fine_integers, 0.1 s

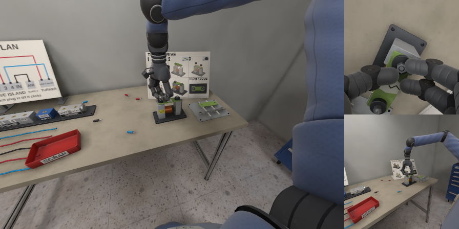R 634 -94 121, 0 0 -100, 89 45 0, 4, tips 0 -15 159, 15 13 160, -15 8 159. Base. Head -14 40. Camera 138 -25 434, 74 -18 -65, -24 -97 0
63386,-9384,12075,-16481,-26728,-61,353,0,-1516,15867,1517,1325,16030,-1517,849,15949,0,0,0,-2460,6966

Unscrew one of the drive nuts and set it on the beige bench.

63505,-9242,12105,-13188,-28476,-66,0,0,-1181,15728,1517,1002,15937,-1517,927,15906,-5,0,1,-2454,6966
